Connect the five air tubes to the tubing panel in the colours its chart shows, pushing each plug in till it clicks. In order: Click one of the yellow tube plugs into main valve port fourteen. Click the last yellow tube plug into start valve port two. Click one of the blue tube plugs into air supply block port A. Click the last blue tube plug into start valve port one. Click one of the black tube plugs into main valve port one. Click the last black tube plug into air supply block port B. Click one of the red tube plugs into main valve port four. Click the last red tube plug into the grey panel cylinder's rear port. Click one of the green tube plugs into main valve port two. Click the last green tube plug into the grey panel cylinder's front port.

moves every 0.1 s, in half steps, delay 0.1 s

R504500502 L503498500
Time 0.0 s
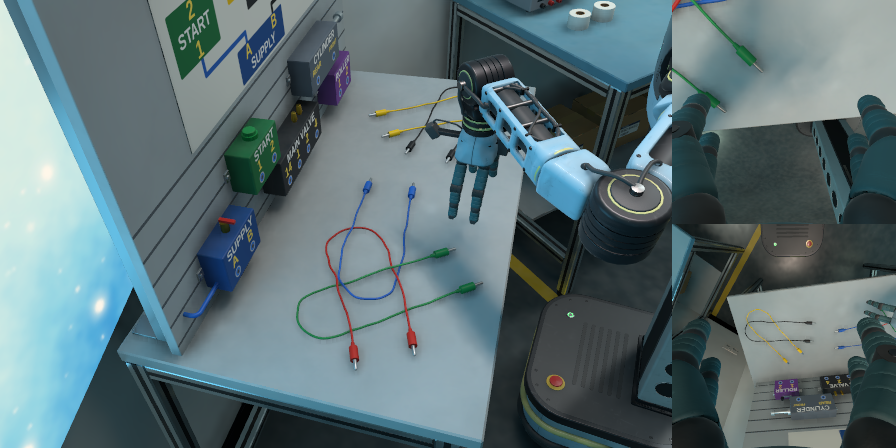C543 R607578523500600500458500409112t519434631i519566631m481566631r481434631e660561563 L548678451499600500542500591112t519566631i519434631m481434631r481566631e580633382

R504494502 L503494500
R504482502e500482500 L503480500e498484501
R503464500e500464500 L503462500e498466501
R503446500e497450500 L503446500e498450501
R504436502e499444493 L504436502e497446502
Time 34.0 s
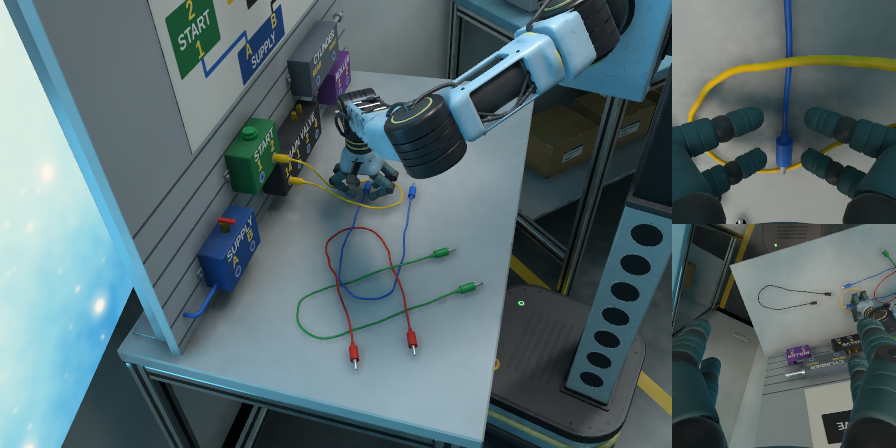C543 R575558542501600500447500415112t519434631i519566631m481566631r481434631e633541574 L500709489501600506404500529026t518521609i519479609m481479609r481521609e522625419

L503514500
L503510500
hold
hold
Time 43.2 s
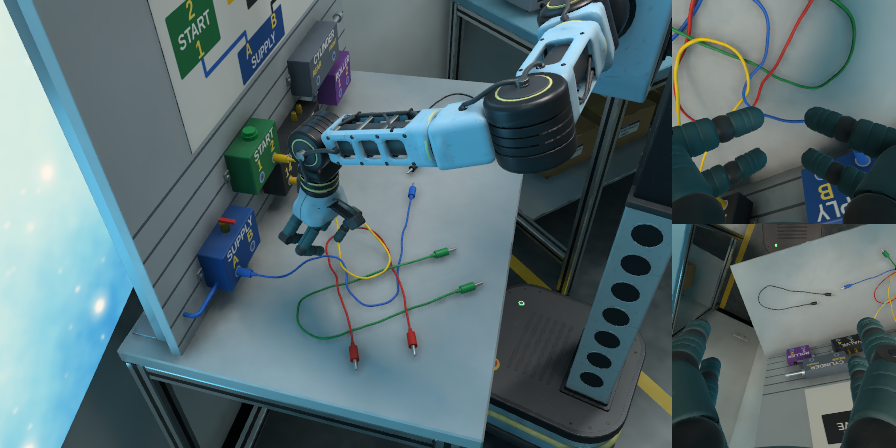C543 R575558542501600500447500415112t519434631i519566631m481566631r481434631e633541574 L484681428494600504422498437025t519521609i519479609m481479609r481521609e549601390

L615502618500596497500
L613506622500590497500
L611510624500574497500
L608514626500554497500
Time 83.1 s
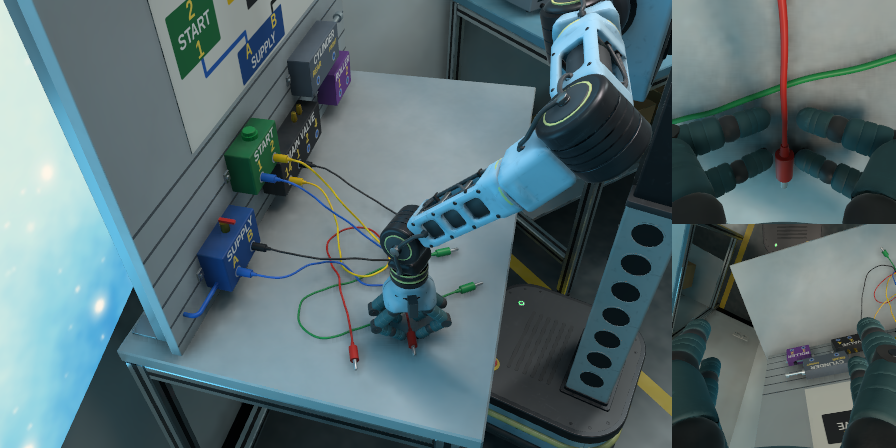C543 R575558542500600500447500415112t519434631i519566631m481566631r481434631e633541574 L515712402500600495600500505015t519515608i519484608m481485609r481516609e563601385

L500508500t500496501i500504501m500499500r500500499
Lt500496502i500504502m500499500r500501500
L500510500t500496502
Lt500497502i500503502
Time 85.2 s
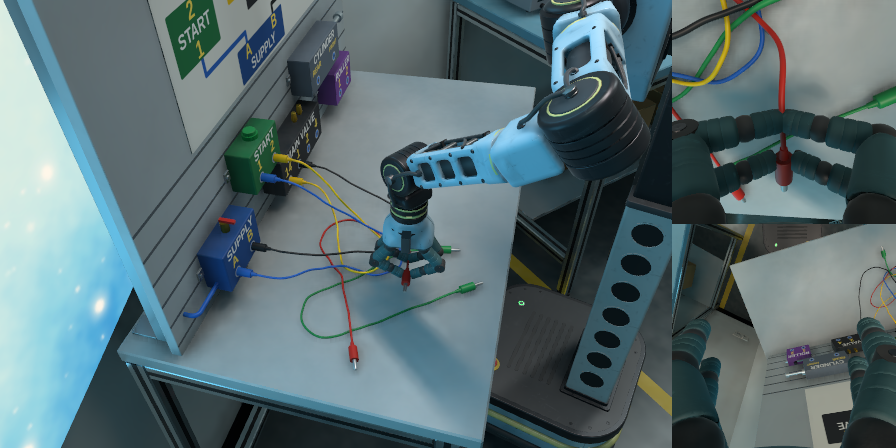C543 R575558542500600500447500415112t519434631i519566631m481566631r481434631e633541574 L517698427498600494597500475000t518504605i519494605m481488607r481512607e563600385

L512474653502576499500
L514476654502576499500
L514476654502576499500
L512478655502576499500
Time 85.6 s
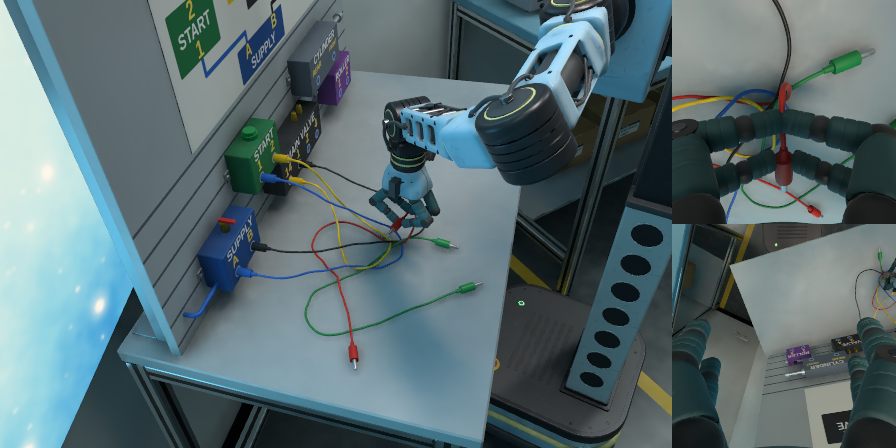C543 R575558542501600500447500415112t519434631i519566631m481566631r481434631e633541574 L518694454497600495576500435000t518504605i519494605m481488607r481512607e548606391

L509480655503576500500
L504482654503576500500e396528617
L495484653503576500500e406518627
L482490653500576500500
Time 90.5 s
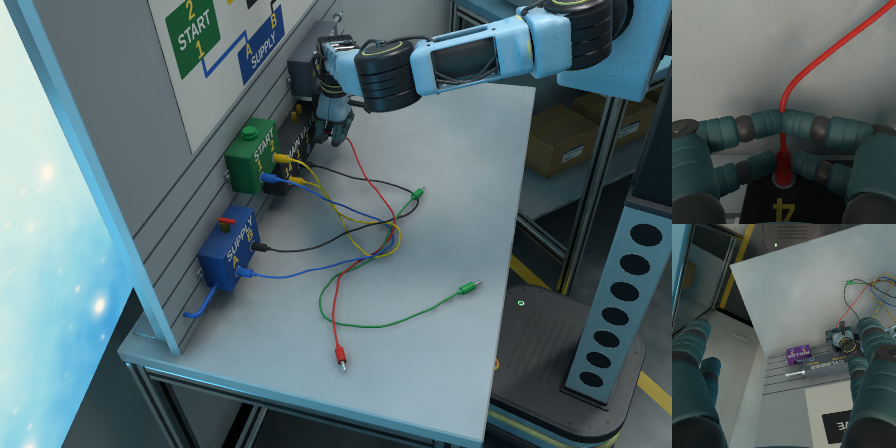C543 R574558542501600500447500415112t519434631i519566631m481566631r481434631e633541574 L485698523491600503468500405000t519504605i519494605m481488607r481512607e512619452

hold
L504500499t500487488
Lt500493493i500514487m500518484r500482484
L503498500t500506500i500499498m500504496r500496496
L506494498t500516504i500487504m500492502r500508502
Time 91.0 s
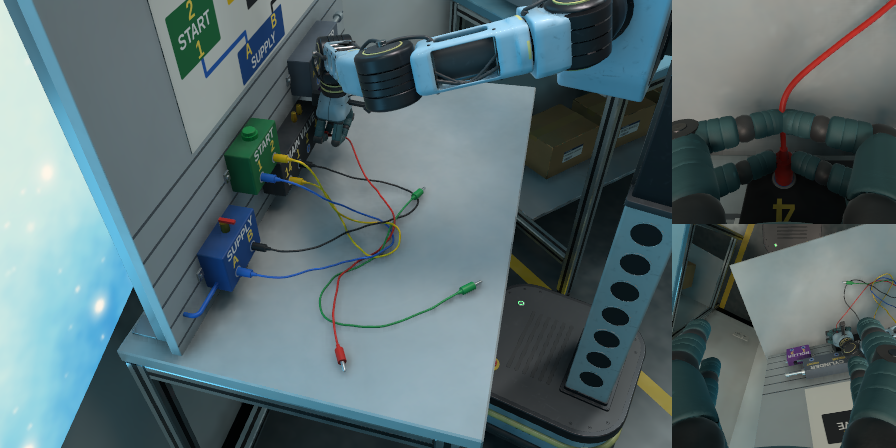C543 R575558542501600500447500415112t519434631i519566631m481566631r481434631e633541574 L485698523492600503468500405000t519504606i519494605m481488607r481512607e512619452

L519484492t500517504i500484504m500491502r500509502
L537468486t500515503i500483504m500490502r500510502
L560450473500492500500t500506500i500492501m500495501r500506501
L578434460499482498500t500501500i500498501r500502501e499464443
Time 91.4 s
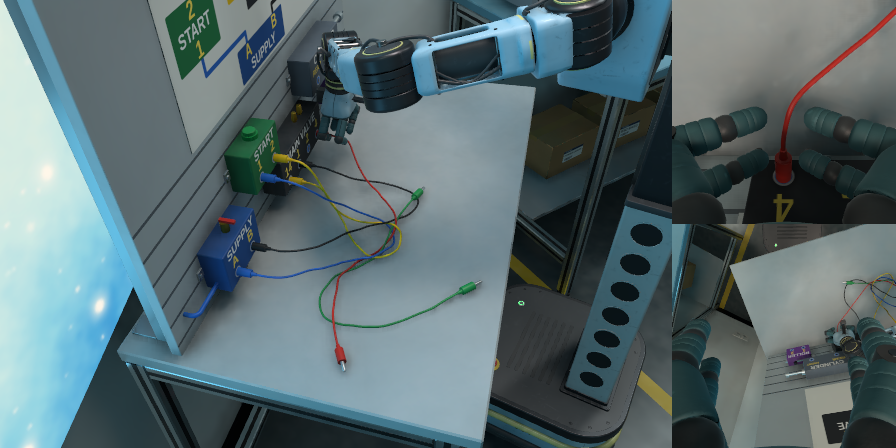C543 R575558542501600500447500415112t519434631i519566631m481566631r481434631e633541574 L489694522492600503468500405027t519522609i519479609m481479609r481521609e512618450

L590422440499468498500t500498500i500501500
L594418419500454497500m500501500r500499500
L586426392500442497500
L570438372500432497500
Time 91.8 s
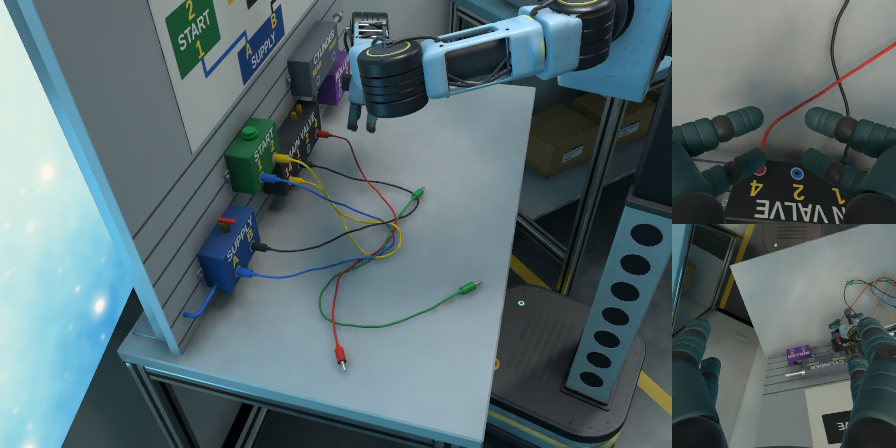C543 R575558542501600500447500415112t519434631i519566631m481566631r481434631e633541574 L504681511491600502488501401026t519521609i519479609m481479609r481521609e513611437

L547456355499426496500
L525472346499424496500
L503488341499422496500
L490500341498422497500
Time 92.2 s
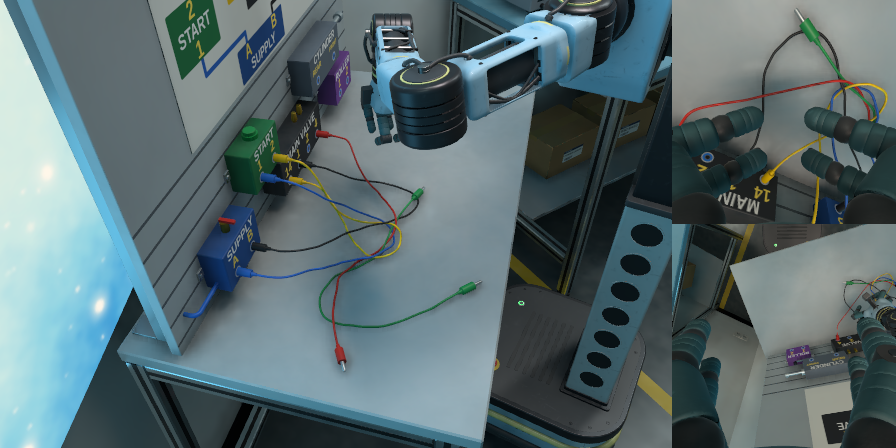C543 R575558542501600500447500415112t519434631i519566631m481566631r481434631e633541574 L511674486492600500531503405026t519521609i519479609m481479609r481521609e523608413

L479508339498422497500
L474512340499424498500
L470516341499424498500
L467518341499424498500e598490447
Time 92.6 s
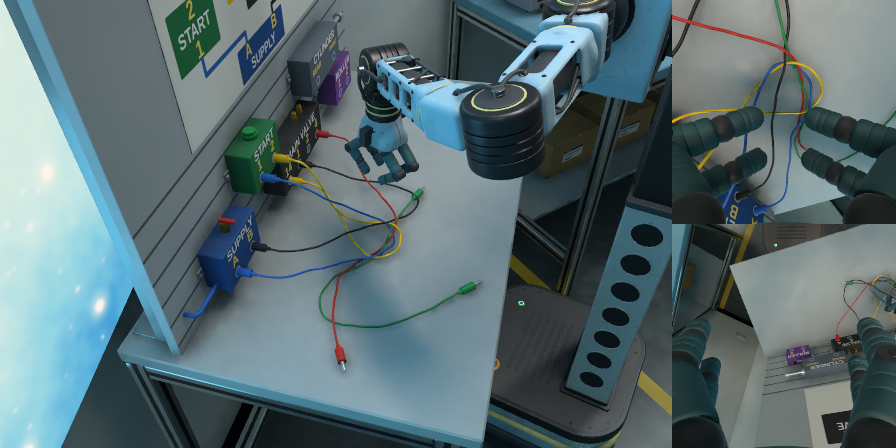C543 R575558542501600500447500415112t519434631i519566631m481566631r481434631e633541574 L507676458495600498570502429026t519521609i519479609m481479609r481521609e542606394

L466520342499424498500e583494460
L464522343499422498500e570498473
L462526344499422498500e552498482
L460532344497424500500e534500489
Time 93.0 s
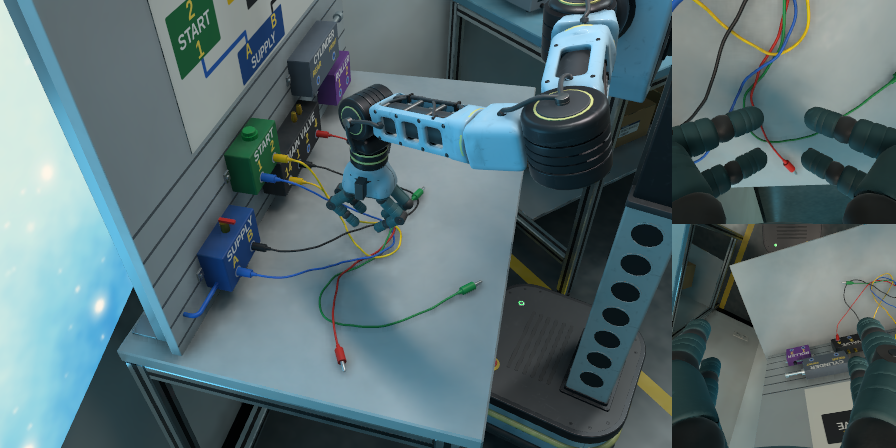C543 R575558542500600500447500415112t519434631i519566631m481566631r481434631e633541574 L501680431498600496595501468026t519521609i519479609m481479609r481521609e558605386

L456540349497430500500e511502494
L452550357497436500500e488504501
L451564381498450501500e464506513
L452574408497462502500e448512521
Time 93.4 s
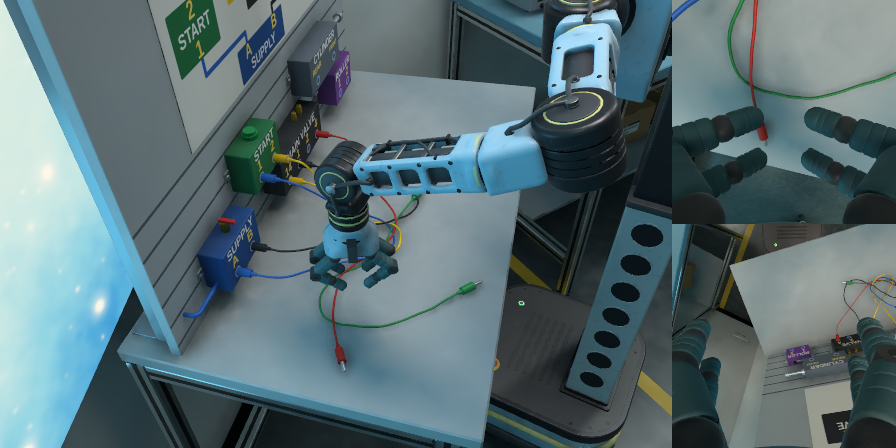C543 R575558542500600500447500415112t519434631i519566631m481566631r481434631e633541574 L493687405501600496600499508026t519521609i519479609m481479609r481521609e561605385

L458568446497478502500
L469554473
L484532492
hold
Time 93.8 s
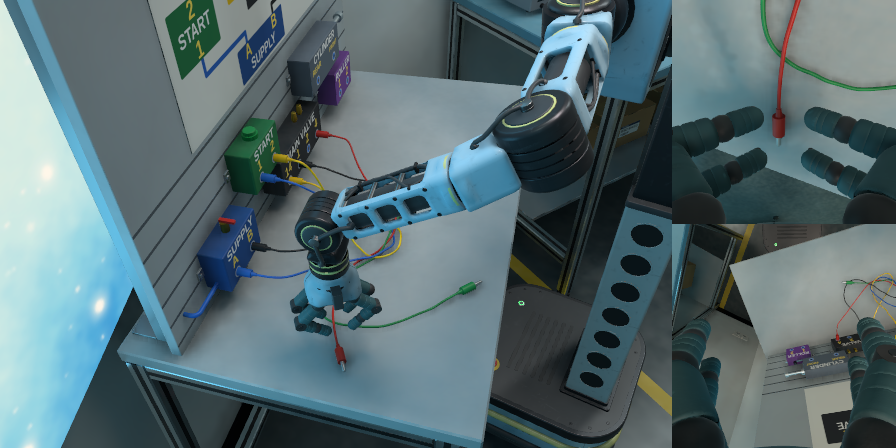C543 R575558542500600500447500415112t519434631i519566631m481566631r481434631e633541574 L486699396502600496598499521026t519521609i519479609m481479609r481521609e552607388

hold
L502498499
hold
L502500499
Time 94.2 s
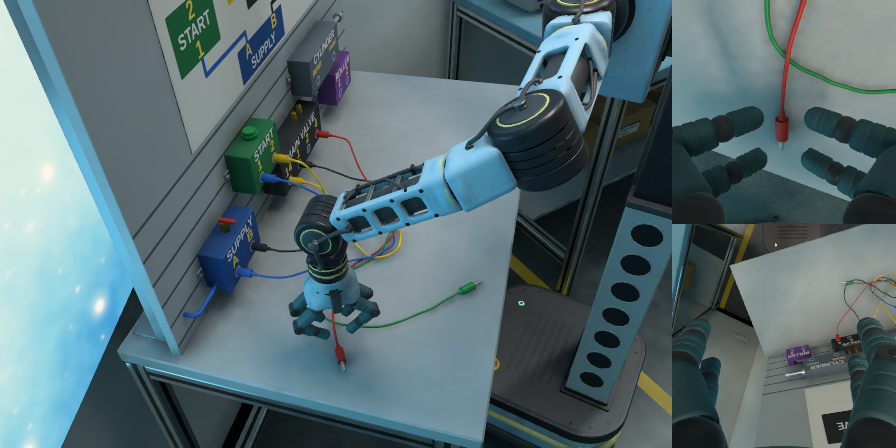C543 R575558542500600500447500415112t519434631i519566631m481566631r481434631e633541574 L485700396501600495598500521026t519521609i519479609m481479609r481521609e551607389

L500510500
L500520497
L500534497
L500544497498502501500
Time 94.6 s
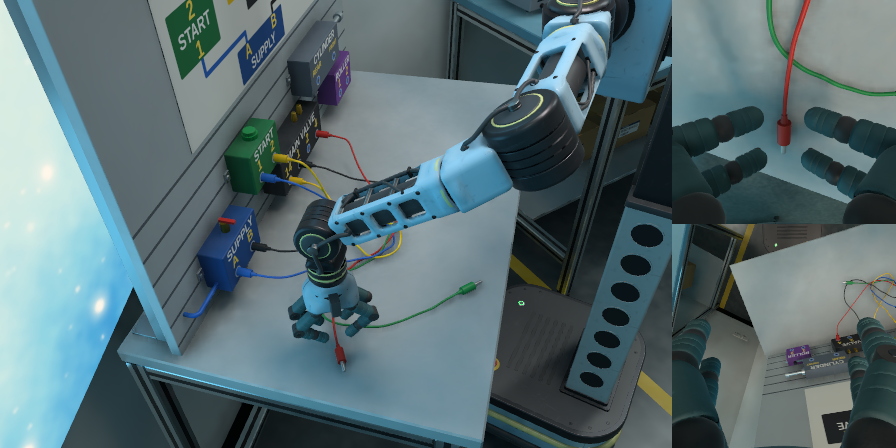C543 R575558542501600500447500415112t519434631i519566631m481566631r481434631e633541574 L485702395501600495598500521026t519521609i519479609m481479609r481521609e550607390

L502546499
L502542499
L503532500500500500500
L503522500
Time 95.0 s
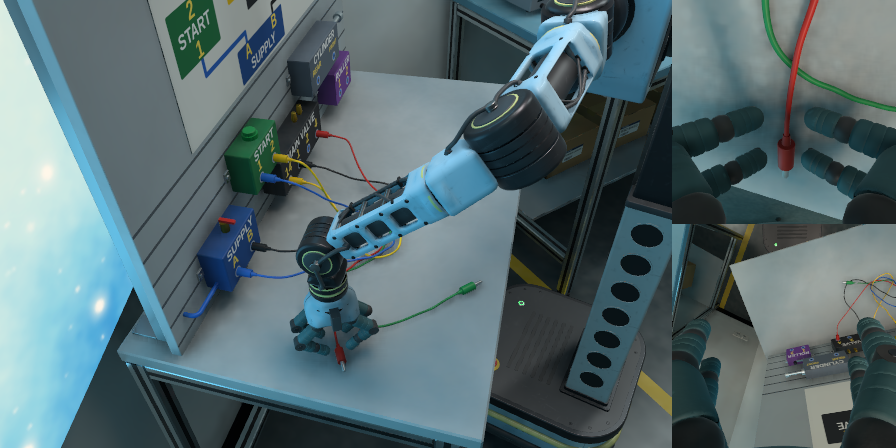C543 R575558542500600500447500415112t519434631i519566631m481566631r481434631e633541574 L484711395501600494598500520026t519521609i519479609m481479609r481521609e545608392

hold
hold
hold
hold
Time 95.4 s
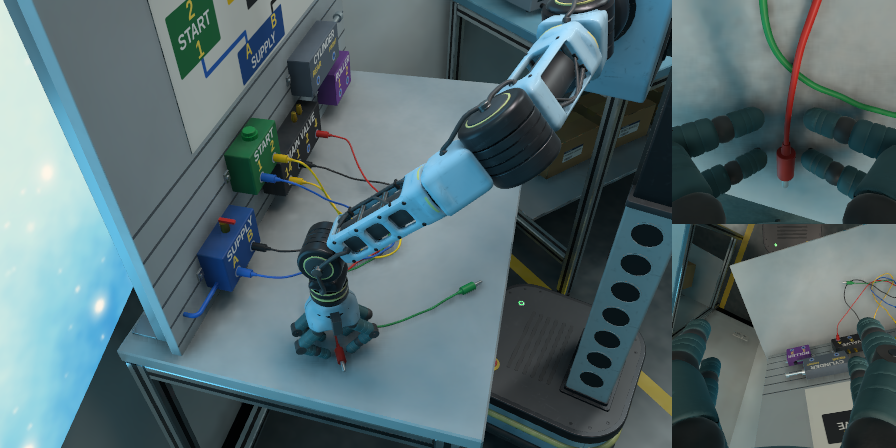C543 R575558542500600500447500415112t519434631i519566631m481566631r481434631e633541574 L485712395501600495598500521025t518520608i519479608m481479609r481521609e543609393

L503504500t500496501i500504501m500505500r500495500
L503506500
Lt500496501i500504501m500505500r500495500
L502508499t500496501i500504501m500505500r500495500
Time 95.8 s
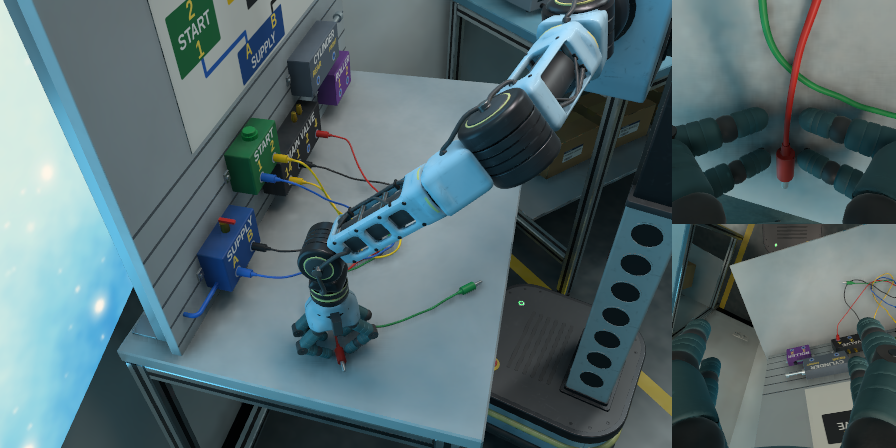C543 R575558542500600500447500415112t519434631i519566631m481566631r481434631e633541574 L485712395501600495598500521018t518517608i519483608m481483609r481518609e543609393

L502508499t500496501i500504501m500505500r500495500
L502510499t500496501i500504501m500505500r500495500
Lt500496502i500503502m500499500r500501500
L503510500t500497502i500503502m500499500r500501500
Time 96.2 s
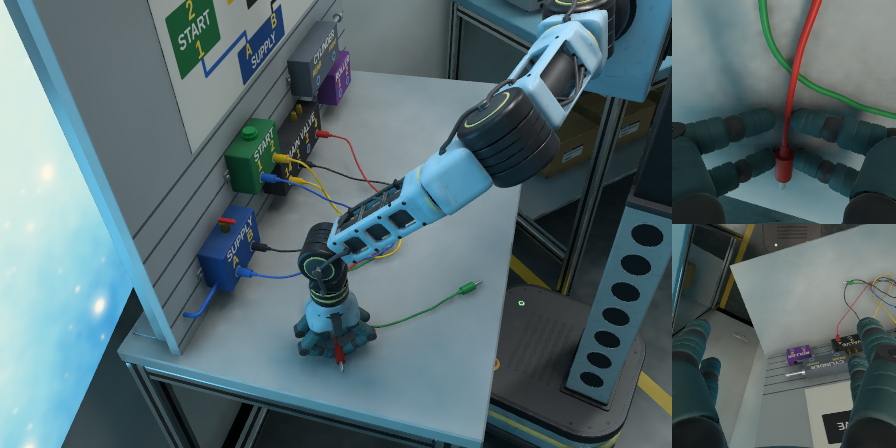C543 R575558542500600500447500415112t519434631i519566631m481566631r481434631e633541574 L485712395501600495598500521008t518511608i519487607m481487609r481514609e543609393

Lt500496502i500503502
L502510499t500496501i500503501
Li500503502
Lt501498499i500504498m500505497r500495497
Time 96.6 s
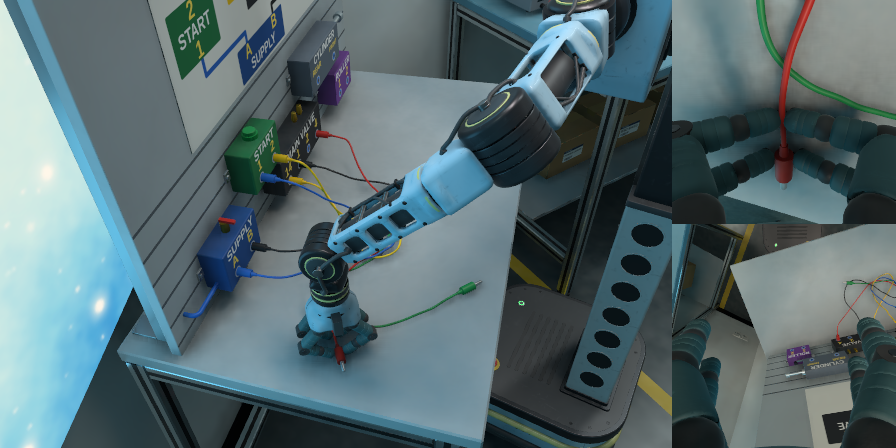C543 R576558542500600500447500415112t519434631i519566631m481566631r481434631e633541574 L485712395501600495598500521001t518507608i519490608m481486609r481515609e543609393

Lt501492493i500514489m500517487r500483487
Lt500486486i500521478m500524476r500476476
Lt500485486i500523476m500524474r500476474
Li500521478r500477476
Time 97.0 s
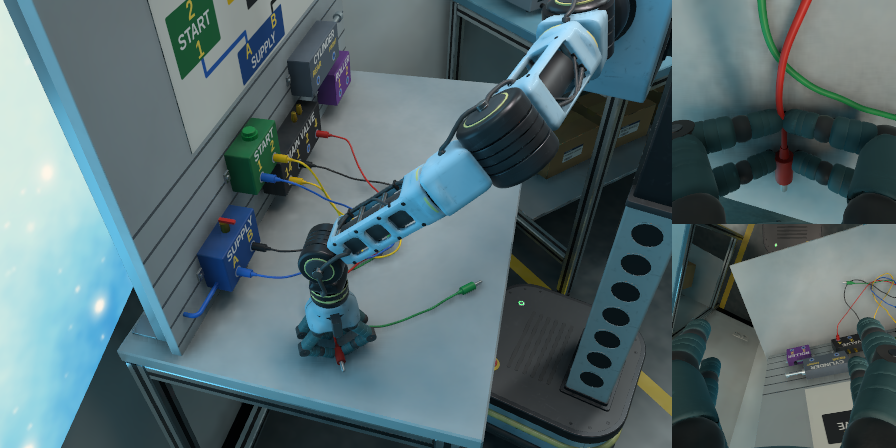C543 R575558542500600500447500415112t519434631i519566631m481566631r481434631e633541574 L485713395501600495598500521000t519506605i519492605m481489607r481512607e543609394

L503506500t500487489i500520480m500523476
L503502500
L503486500
L504462505500504500500
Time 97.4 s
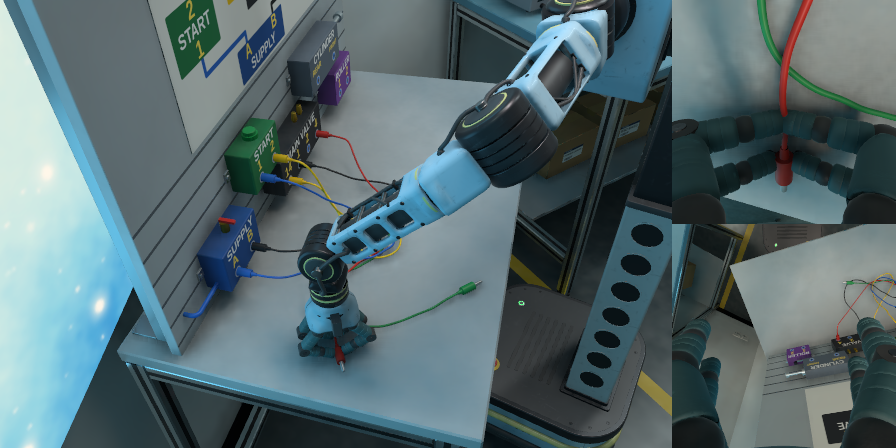C543 R575558542500600500447500415112t519434631i519566631m481566631r481434631e633541574 L485713395501600494598500521000t518504605i519494605m481489607r481512606e543609394

L505426516500514500500
L511398530500530500500
L514382557500554500500e556490474
L517380583500576500500
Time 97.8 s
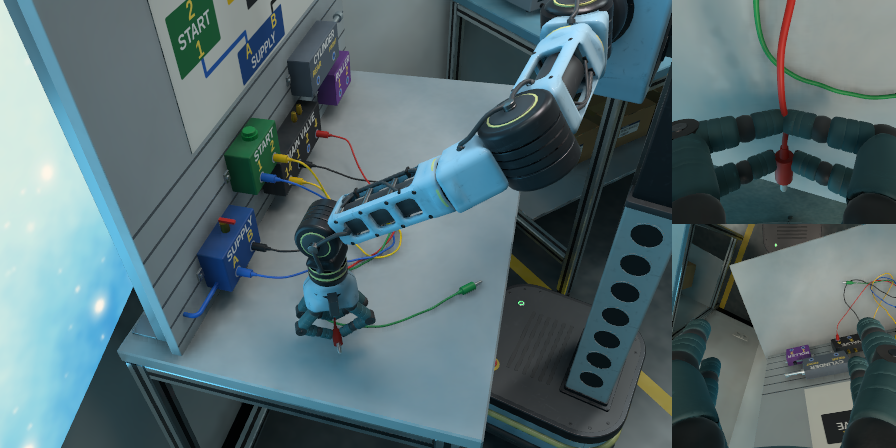C543 R575558542501600500447500415112t519434631i519566631m481566631r481434631e633541574 L485701398500600494600500509000t518505605i519495605m481489607r481512606e549607390

L520394611500594500500
L522412630500602497500
L525432643500604497500
L527446652500606497500
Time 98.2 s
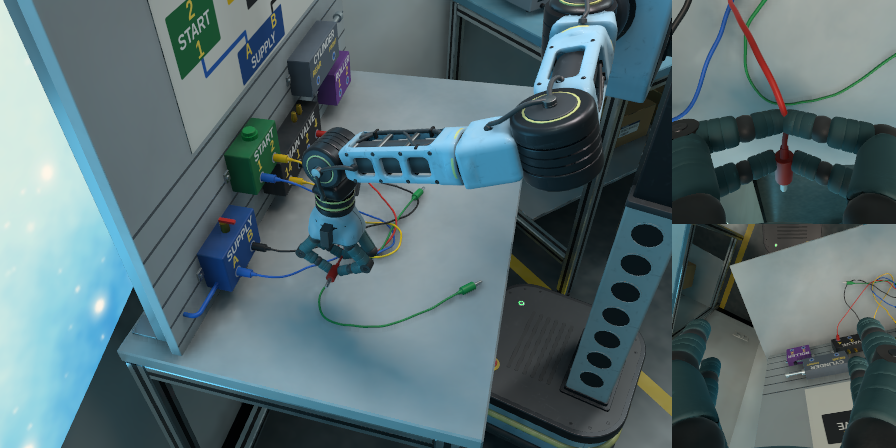C543 R575558542501600500447500415112t519434631i519566631m481566631r481434631e633541574 L488683417497600495590501456000t518504605i519495605m481489607r481512606e555606387

L528460656502606499500
L530468659502606499500
L530474659502606499500
L530476659502606499500
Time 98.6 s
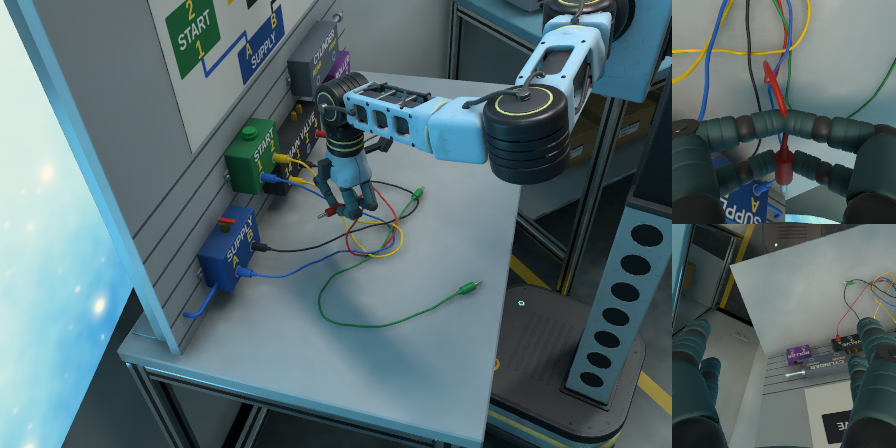C543 R575558542501600500447500415112t519434631i519566631m481566631r481434631e633541574 L492676444495600497546500411000t518504605i519495605m481489607r481512606e548605390

L530478659502602499500
Re499498498 L529480660502594499500e409500578
L529482660500576500500
L527480659501554502500
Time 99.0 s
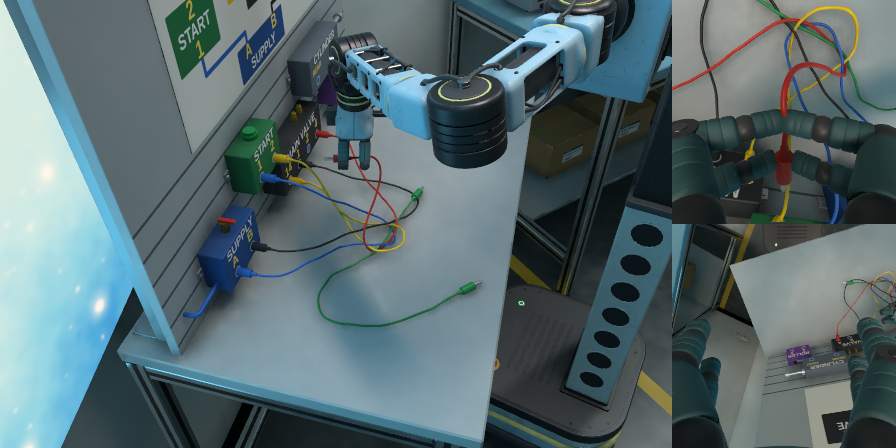C543 R575558542501600500447500415112t519434631i519566631m481566631r481434631e633541574 L497673472495600500488499401000t518505605i519495605m481489607r481512606e533607401

L527482659501530502500
L523482660
L519484660
L513488660e453494648
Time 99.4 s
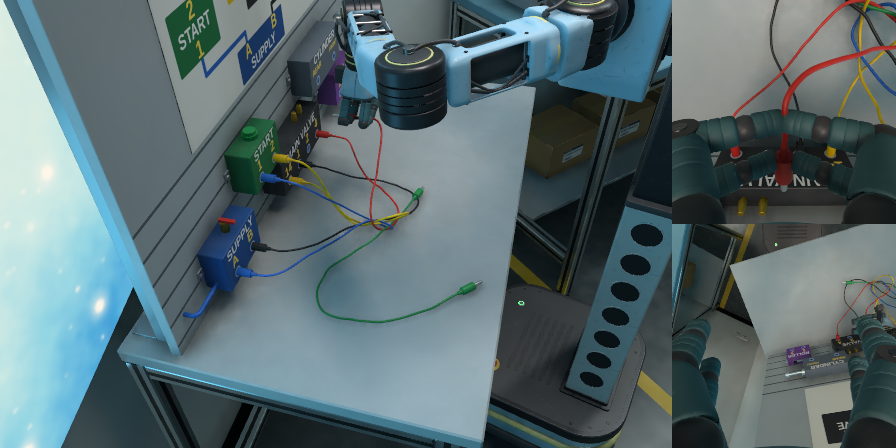C543 R575558542500600500447500415112t519434631i519566631m481566631r481434631e633541574 L501670500494600500469499405000t518505605i519495605m481489607r481512606e518606422

L500492647
L488498628
L478504593503498500500
L474508558
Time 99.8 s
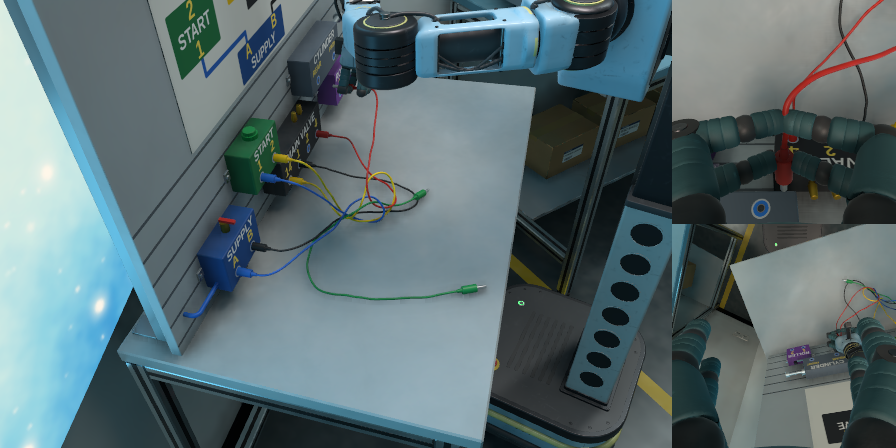C543 R575558542500600500447500415112t519434631i519566631m481566631r481434631e633541574 L500669525495600500469499405000t518505605i519495605m481489607r481512606e511605446

L478506527
hold
hold
hold
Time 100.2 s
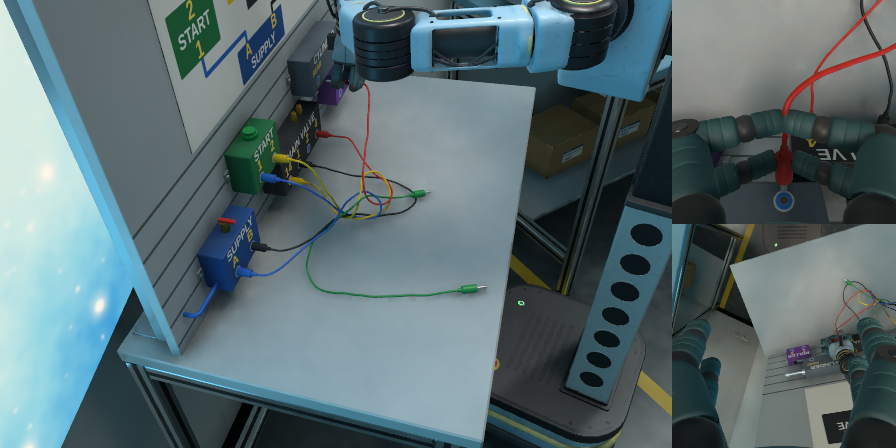C543 R575558542500600500447500415112t519434631i519566631m481566631r481434631e633541574 L496670530495600501470500405000t518505605i519495605m481489607r481512606e511607454

L503498500
hold
L498498501501500502500
L494498502
L488498504501498502500
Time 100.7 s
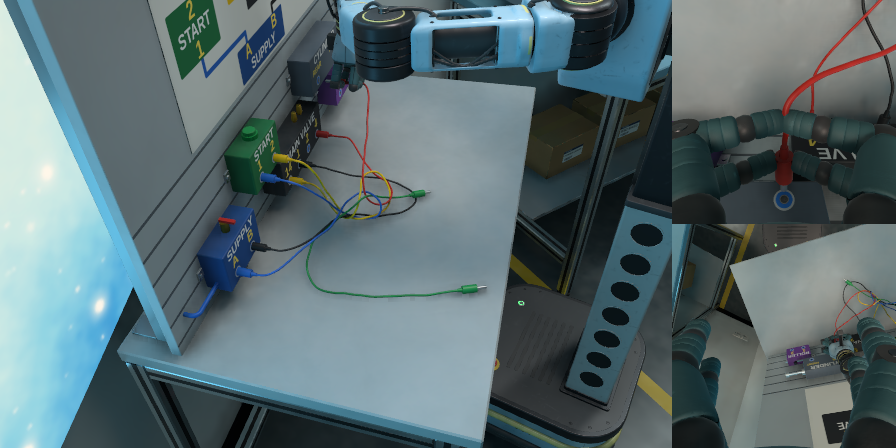C543 R575558542500600500447500415112t519434631i519566631m481566631r481434631e633541574 L496670530494600502470500405000t518505605i519495605m481489607r481512606e511607454

L486498505
L485498507
L484500505
L482500506
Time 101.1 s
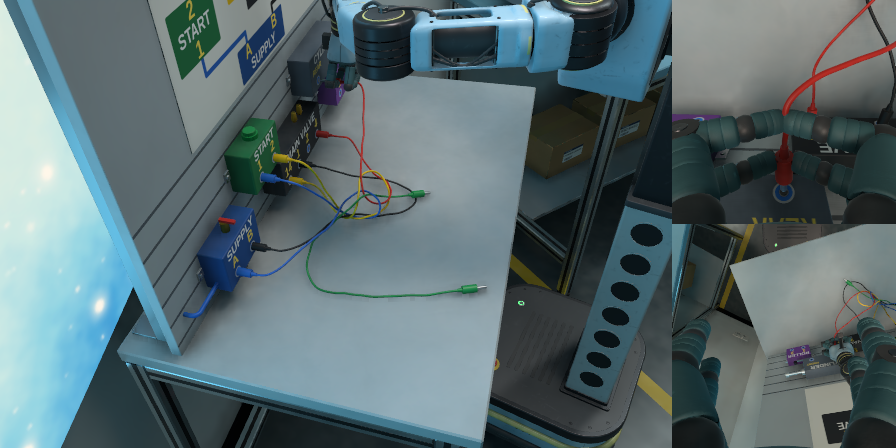C543 R575558542500600500447500415112t519434631i519566631m481566631r481434631e633541574 L493670531494600502470500404000t518505605i519495605m481489607r481512606e511607455

L481498508
L476498508
L473498508
L472498509r500477476
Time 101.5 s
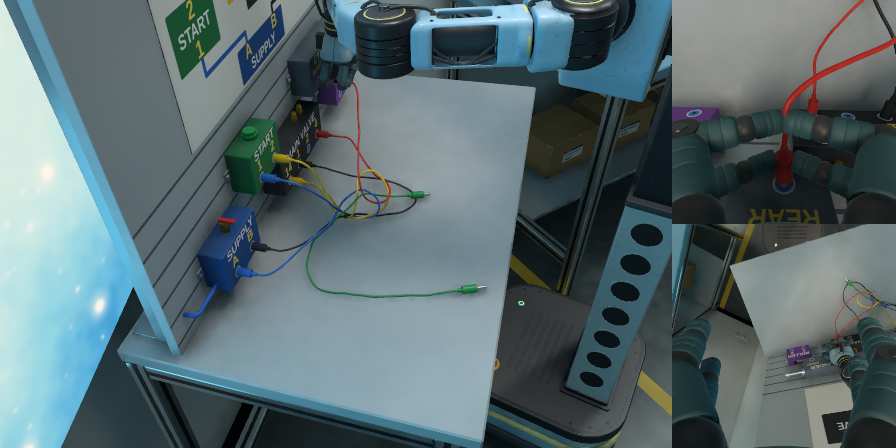C543 R576558542500600500447500415112t519434631i519566631m481566631r481434631e633541574 L490670532494600502470500404000t518505605i519495605m481489607r481512606e511607457

L473498508
L472500509
L472500509
L472500509
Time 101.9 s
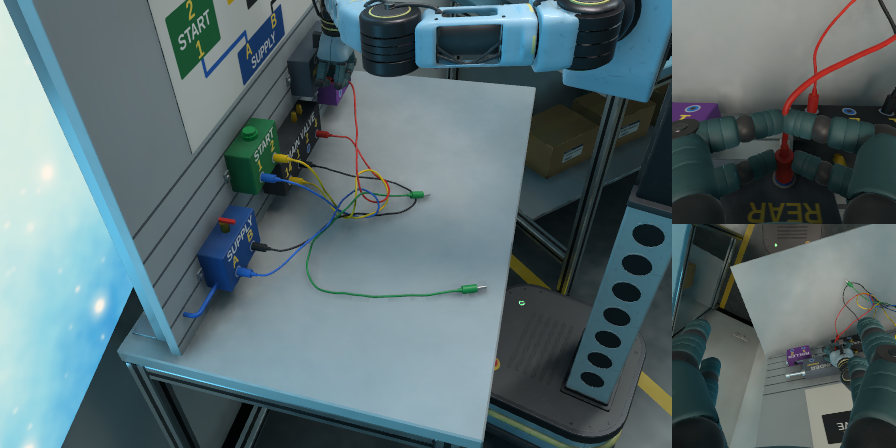C543 R577558541500600500447500415112t519434631i519566631m481566631r481434631e633541574 L488670533493600502470500404000t518505605i519495605m481489607r481512607e512608459

L478500507500500500500
hold
hold
hold
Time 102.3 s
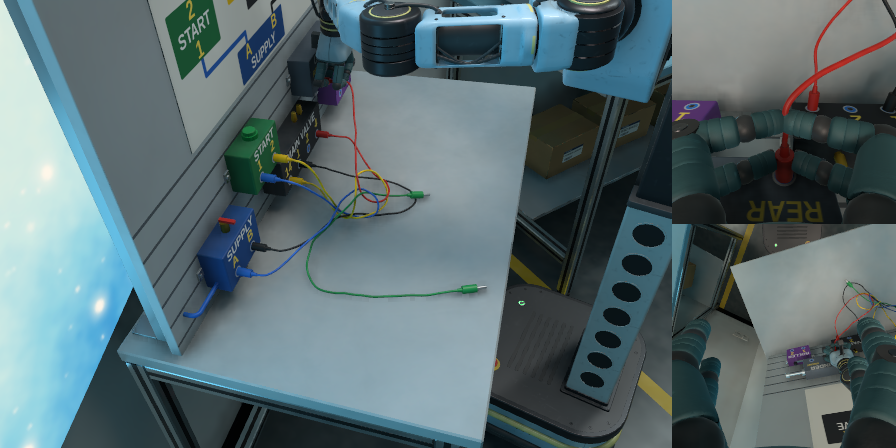C543 R577558541500600500447500415112t519434631i519566631m481566631r481434631e633541574 L488670533493600502470500405000t518505605i519495605m481489607r481512607e512608460

hold
L488500504
L498500501
L504500499
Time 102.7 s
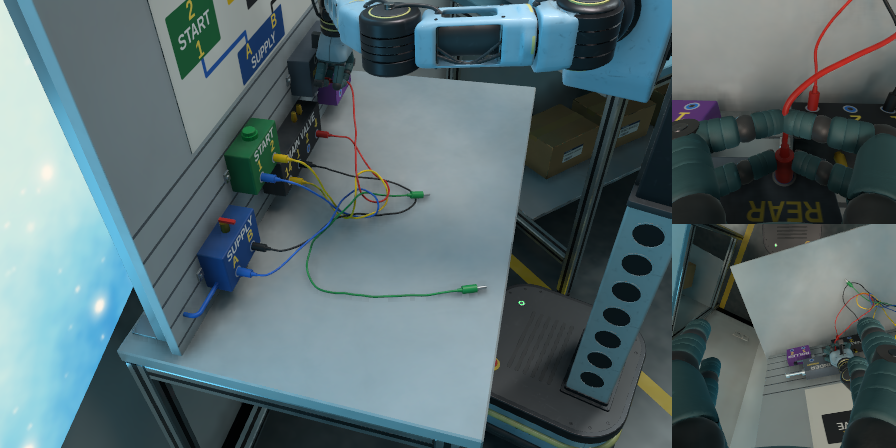C543 R577558541500600500447500415112t519434631i519566631m481566631r481434631e633541574 L488670533492600503470500405000t518505605i519495605m481489607r481512607e512608459

L509498498
L509498498
L509498498
hold
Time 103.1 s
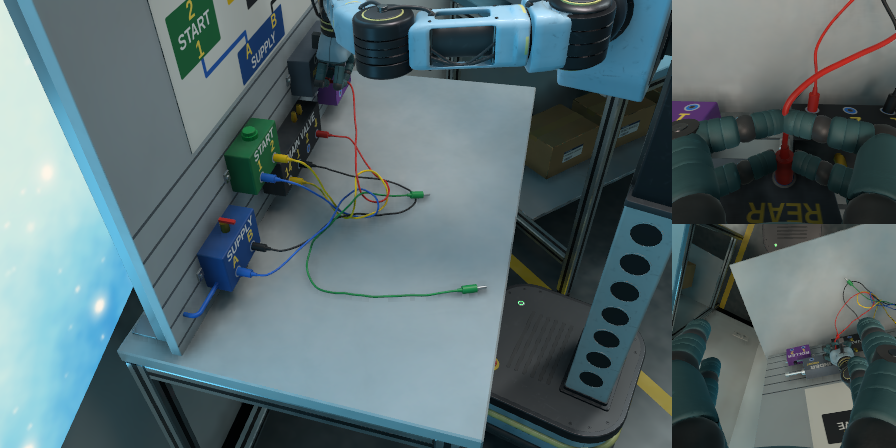C543 R574558542501600500447500415112t519434631i519566631m481566631r481434631e633541574 L488670533493600502470500404000t518505605i519495605m481489607r481512607e511608458

hold
L504498499r500477476
Lt500493493i500513487m500518484r500482484
L504496499t500505501i500498499m500504496r500495496
L504494499t500515504i500486504m500492502r500507502
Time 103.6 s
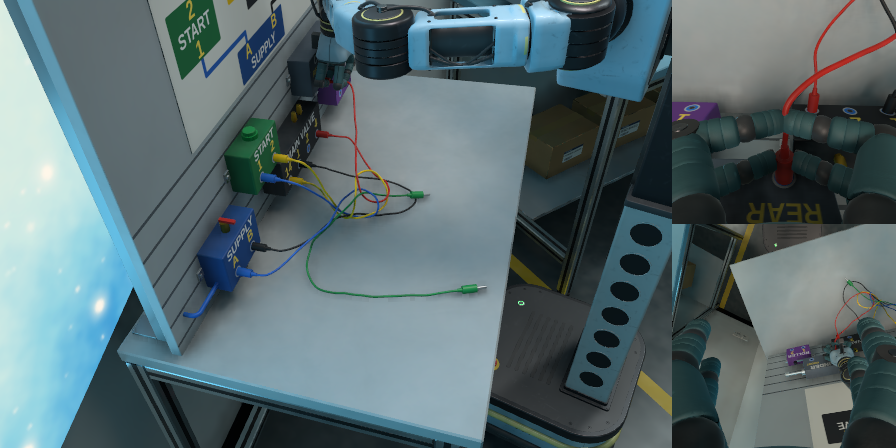C543 R575558542501600500447500415112t519434631i519566631m481566631r481434631e633541574 L488670533494600502470500405000t518505605i519495605m481489607r481512607e511608458

L510486497t500516504i500484504m500490502r500509502e498486501
L519478495t500514503i500485503m500490502r500510502e499482496
L531468488500506500500t500506501i500493501m500494501r500506501e498482484
L542462480500516500500t500501500i500498500m500498500r500502500
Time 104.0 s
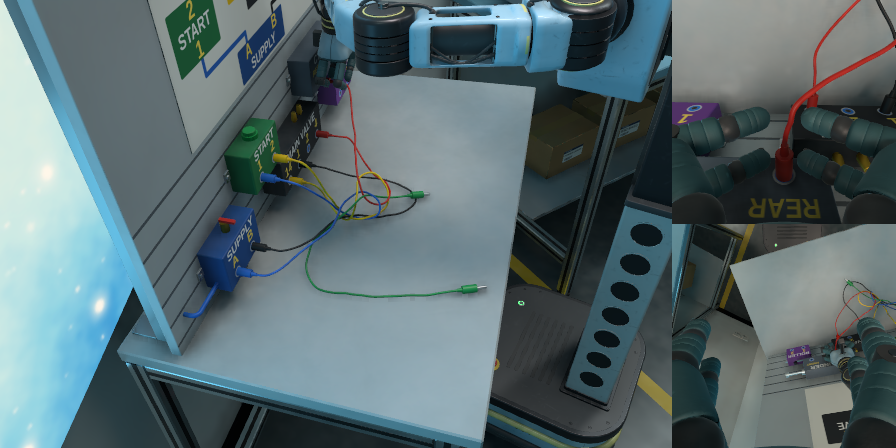C543 R575558542501600500447500415112t519434631i519566631m481566631r481434631e633541574 L490668533494600502470500405023t519520609i519481609m481481609r481519609e511606457

L555458467499540498500t500498500
L568458454499564498500m500501500r500499500
L580466440499590498500
L586482428497610500500
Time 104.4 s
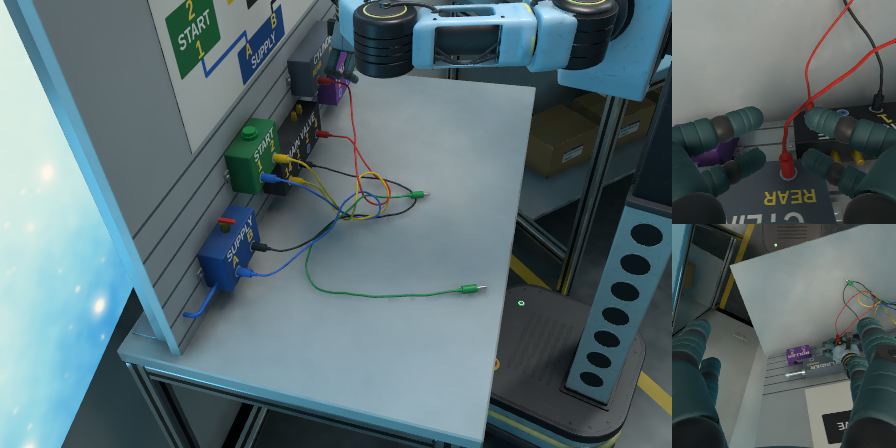C543 R575558542501600500447500415112t519434631i519566631m481566631r481434631e633541574 L498662528494600503452500412026t519521609i519479609m481478609r481522609e511603450

L584502419497620500500e512500415
L578520414496624498500e516506416
L568538412492624496500e518512425
L558552412486624495500e518516438
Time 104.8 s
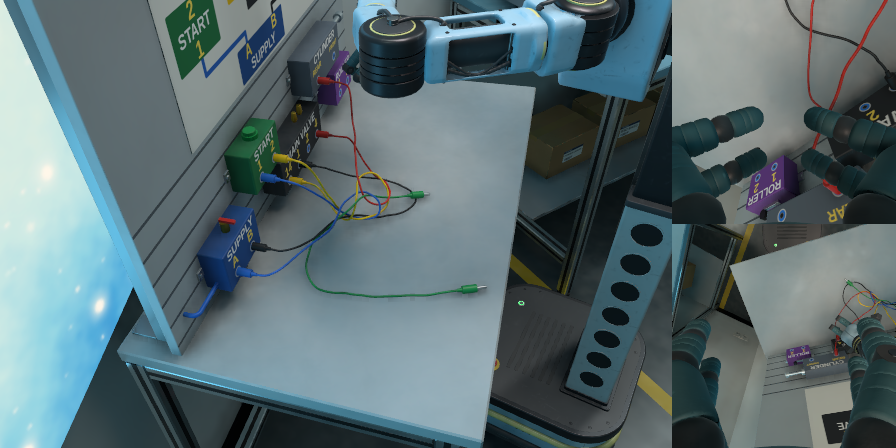C543 R575558542500600500447500415112t519434631i519566631m481566631r481434631e633541574 L512661515496600506407499462026t519521609i519479609m481479609r481521609e513603435

L548564415482624499500e516516449
L539572416478624504500
L530582421479622509500
L522588427480620513500
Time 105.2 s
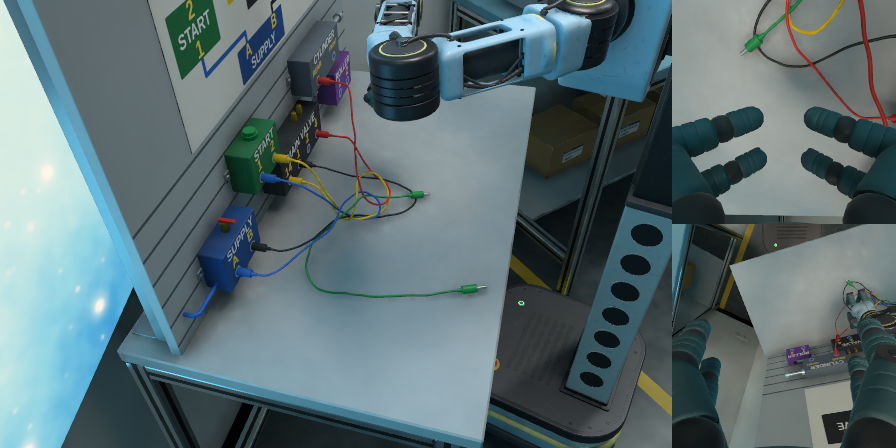C543 R575558542501600500447500415112t519434631i519566631m481566631r481434631e633541574 L521671499498600498407499536026t519521609i519479609m481479609r481521609e516606425

L512592437482614516500
L505590445485602517500
L498580458489576516500
L495570471493550513500e505514494
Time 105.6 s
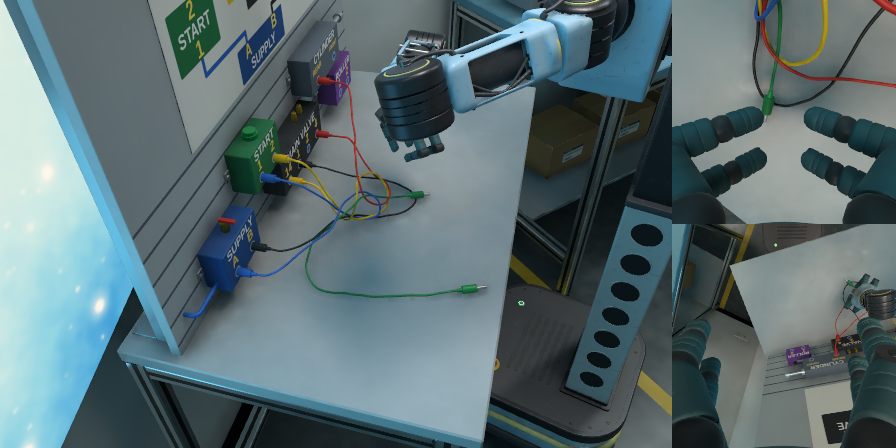C543 R575558542501600500447500415112t519434631i519566631m481566631r481434631e633541574 L523687488485599493452499588026t519521609i519479609m481479609r481521609e519611420

L494552482496524511500
L493538491
L496522495500502503500
hold
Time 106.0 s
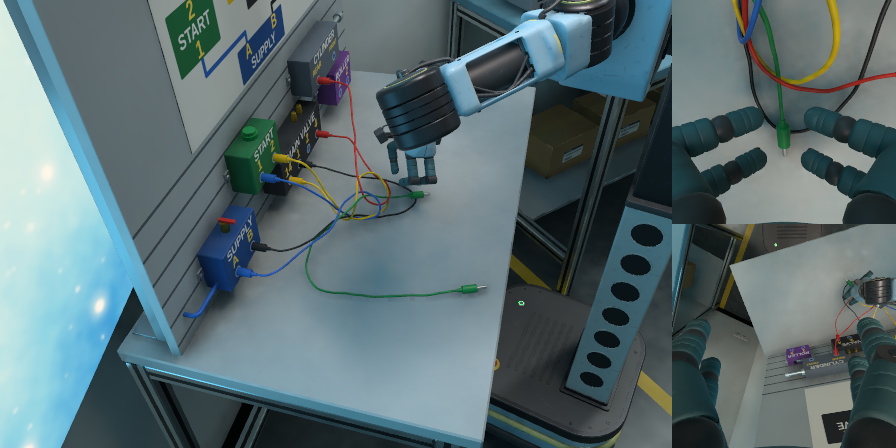C543 R575558542500600500447500415112t519434631i519566631m481566631r481434631e633541574 L521698484477597493472500596026t519521609i519479609m481479609r481521609e520613419

hold
L503498500
hold
L503500500
L503508500500496500500
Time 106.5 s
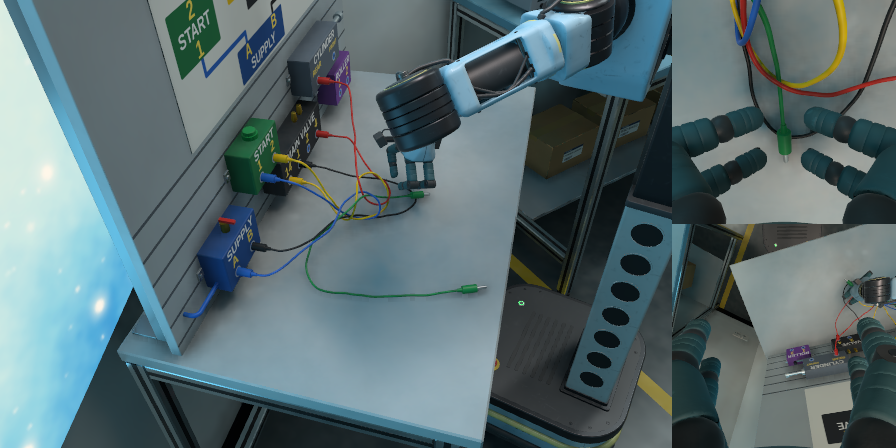C543 R575558542500600500447500415112t519434631i519566631m481566631r481434631e633541574 L521699483477597493472500596026t519521609i519479609m481479609r481521609e520614419

L502518499500492497500
L500530497500488497500
L500538497500488497500
L500538497
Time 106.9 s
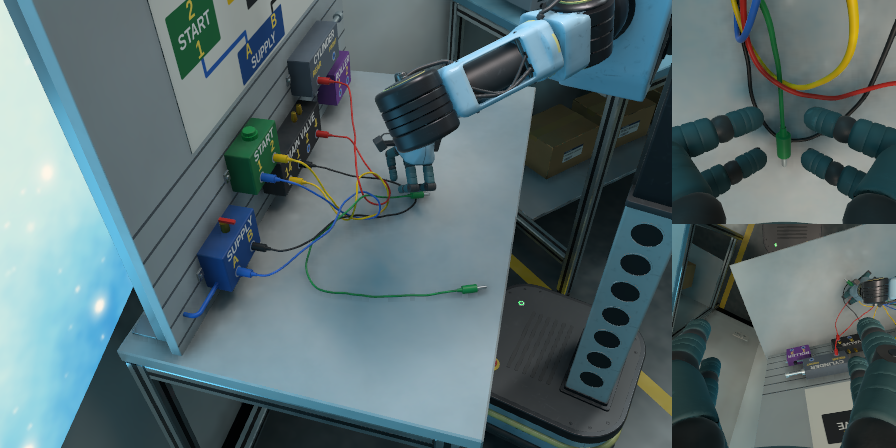C543 R575558542500600500447500415112t519434631i519566631m481566631r481434631e633541574 L521702483478597493469500595026t519521609i519479609m481479609r481521609e519615420

L503534500
L503526500
L503518500
L503510500
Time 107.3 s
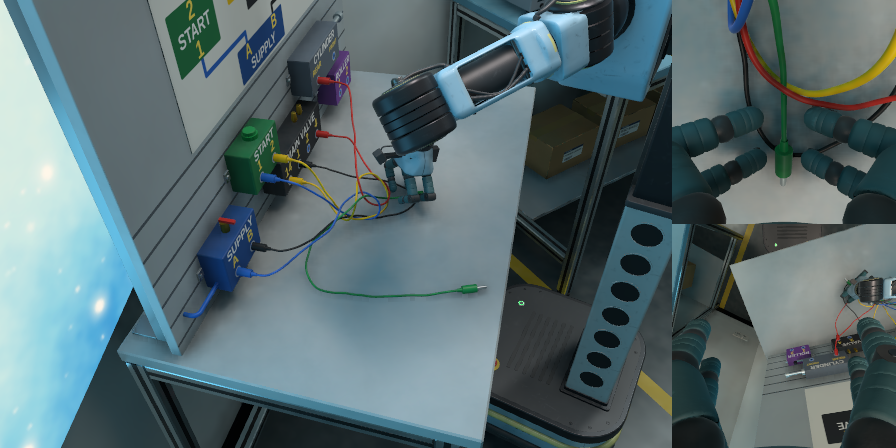C543 R575558542501600500447500415112t519434631i519566631m481566631r481434631e633541574 L520708483479597492466500594026t519521609i519479609m481479609r481521609e519617422

hold
hold
hold
Lt500495500i500505500m500505500r500495500
hold
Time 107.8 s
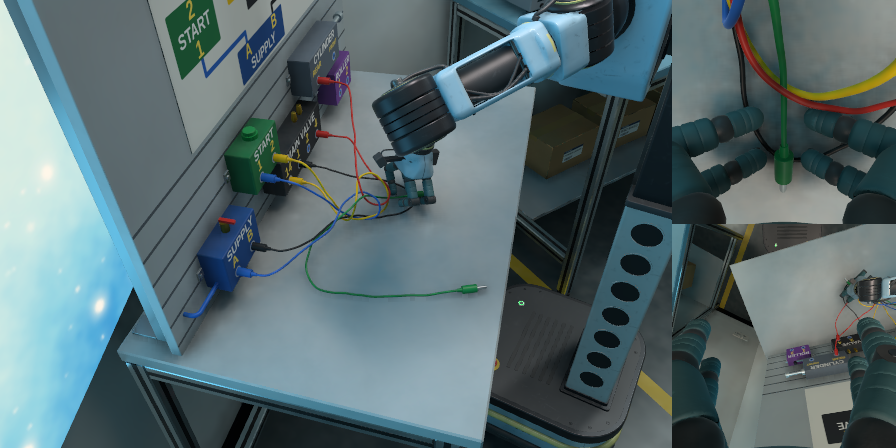C543 R575558542501600500447500415112t519434631i519566631m481566631r481434631e633541574 L521710483479597492466500594025t519521609i519479609m481479609r481521609e519618423

Lt500495500i500505500m500505500r500495500
Lt500495500i500505500m500505500r500495500
Lt500495500i500505500m500505500r500495500
Lt500495500i500505500m500505500r500495500
